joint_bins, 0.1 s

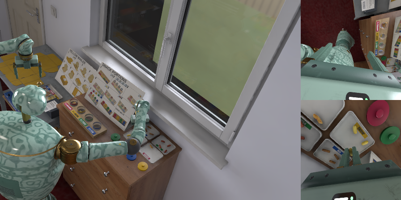R joints 93 61 -77 77 -136 121 122, 529 -452 1011, 0 0 -100, -53 85 0, 11. L joints 159 37 -102 96 -92 140 -133, 339 175 1331, 0 0 -100, 61 -79 0, 110. Torso joints 313. Base. Camera -742 -743 2404, 74 15 -65, 32 -93 16

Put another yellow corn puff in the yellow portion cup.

132 125 128 139 128 135 131 21 128 128 128 128 128 128 128 255 128 128 128 128
